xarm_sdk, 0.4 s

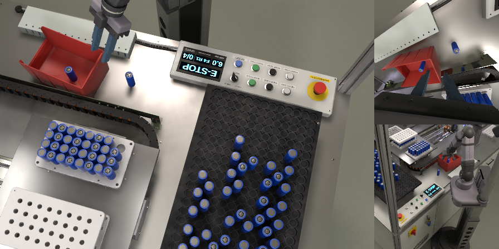R 151 -434 1027, 10 -47 -88, 98 21 0, 44. Camera 833 -504 2141, -29 16 -94, 49 87 0
arm.set_servo_cartesian([150.6, -434.1, 1026.8, -179.7, 28.5, 102.2])
arm.set_gripper_position(292)

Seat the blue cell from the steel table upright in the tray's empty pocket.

arm.set_servo_cartesian([196.4, -368.3, 997.1, -180.0, 29.4, 110.4])
